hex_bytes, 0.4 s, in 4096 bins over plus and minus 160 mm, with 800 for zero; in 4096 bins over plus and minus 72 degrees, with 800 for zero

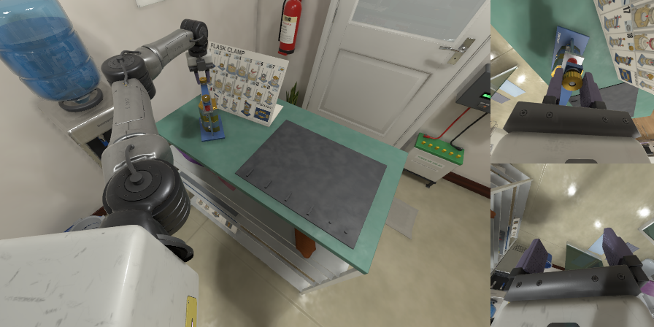R 357 374 -369, 0 100 0, 12 0 -99, 94. L -180 446 791, 0 100 0, 95 0 31, 31. Base. Head 83 53. Camera 673, 0 80 61, 100 0 0

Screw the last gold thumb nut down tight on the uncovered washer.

8008008008008008000007FE7FD8048017FCAE0826800800800800800
